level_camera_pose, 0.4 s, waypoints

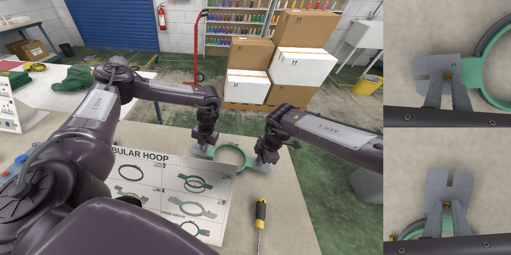R 299 579 345, -1 100 0, -8 0 -100, 13. L 57 581 421, -1 100 0, 89 0 -45, 13. Base. Head 34 46. Camera 622, 0 72 69, 100 0 0
R575645336499600500492500400013 L514645355499600500589500455013 B500500500 E500500

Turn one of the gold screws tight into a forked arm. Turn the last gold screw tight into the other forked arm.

R575645336499600500571501430013 L515645356500600500594500534013
